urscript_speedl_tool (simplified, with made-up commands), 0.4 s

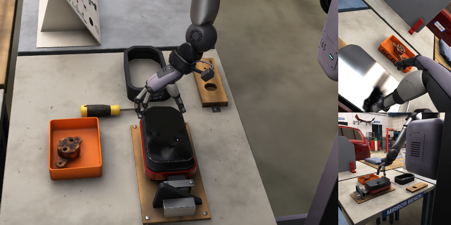R 29 850 952, 8 98 -18, -99 5 -15, 81, tips 13 -11 103, 20 89 104, 5 89 105, -9 34 55. Base. Camera 969, 4 67 74, 100 -6 0

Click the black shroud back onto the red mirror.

speedl(in_tool([-0.208, 0.045, -0.037, -0.03, 0.23, -0.02]), a=5)
rq_move(99)
set_thumb([0.000, 0.044, 0.002])
set_index([0.000, -0.047, 0.001])
set_middle([0.000, -0.044, 0.000])
set_ring([0.000, 0.000, 0.000])
set_base([0.000, 0.000, 0.000])
